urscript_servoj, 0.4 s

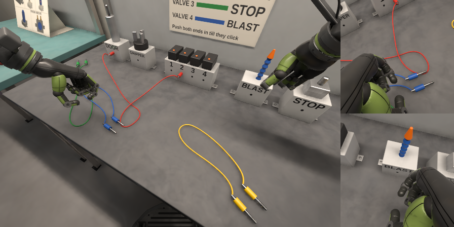R joints 101 66 -66 121 92 -103 105, 403 -250 150, -2 47 -88, 70 -62 -35, 13, tips 17 27 106, 17 67 108, 6 43 74, -10 40 66, -21 39 59. L joints 89 72 -68 110 112 -81 13, 392 248 99, -34 -18 -92, -80 57 18, 12, tips 17 -27 106, 18 -66 108, 6 -43 74, -10 -40 66, -22 -39 60. Torso joints 306. Base. Head 0 49. Camera 98 -3 391, 66 0 -76, 0 -100 0
servoj([1.7616, 1.1578, -1.1532, 2.1132, 1.5990, -1.7925, 1.8329]) # right
rq_move(221) # right
set_thumb([0.017, 0.027, 0.106]) # right
set_index([0.017, 0.067, 0.108]) # right
set_middle([0.006, 0.043, 0.074]) # right
set_ring([-0.010, 0.040, 0.066]) # right
set_little([-0.021, 0.039, 0.059]) # right
servoj([1.5603, 1.2577, -1.1912, 1.9149, 1.9531, -1.4121, 0.2317]) # left
rq_move(222) # left
set_thumb([0.017, -0.027, 0.106]) # left
set_index([0.018, -0.066, 0.108]) # left
set_middle([0.006, -0.043, 0.074]) # left
set_ring([-0.010, -0.040, 0.066]) # left
set_little([-0.022, -0.039, 0.060]) # left
set_torso([0.306])
set_base([0.000, 0.000, 0.0000])
set_head([-0.0005, 0.8559])

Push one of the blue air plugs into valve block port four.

servoj([1.7621, 1.1565, -1.1535, 2.1133, 1.5986, -1.7931, 1.8340]) # right
rq_move(220) # right
set_index([0.017, 0.068, 0.108]) # right
servoj([1.5597, 1.2582, -1.1911, 1.9138, 1.9538, -1.4121, 0.2305]) # left
rq_move(221) # left
set_thumb([0.017, -0.027, 0.107]) # left
set_middle([0.006, -0.043, 0.075]) # left
set_ring([-0.011, -0.040, 0.066]) # left
set_little([-0.021, -0.039, 0.060]) # left
set_base([-0.001, -0.013, 0.0114])
set_head([-0.0017, 0.8544])
